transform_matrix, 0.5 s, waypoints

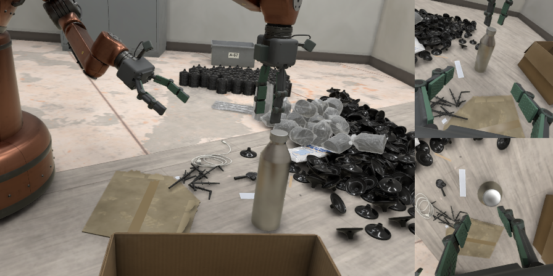R 702 -533 334, 1 0 -100, -18 -98 0, 64. L 556 -305 299, 47 -73 -50, -84 -54 0, 124. Camera 101 -1151 609, 52 76 -39, 84 -54 6
right matrix: 0.983 -0.182 0.006 0.702 -0.182 -0.983 0.001 -0.533 0.006 -0.003 -1.000 0.334; gripper: 0.064
left matrix: 0.273 -0.842 0.466 0.556 -0.423 -0.540 -0.728 -0.305 0.864 0.002 -0.503 0.299; gripper: 0.124

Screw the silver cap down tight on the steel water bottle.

right matrix: 0.907 0.420 0.000 0.722 0.420 -0.907 0.002 -0.565 0.001 -0.001 -1.000 0.332; gripper: 0.065
left matrix: 0.272 -0.842 0.466 0.556 -0.423 -0.539 -0.728 -0.305 0.864 0.001 -0.503 0.299
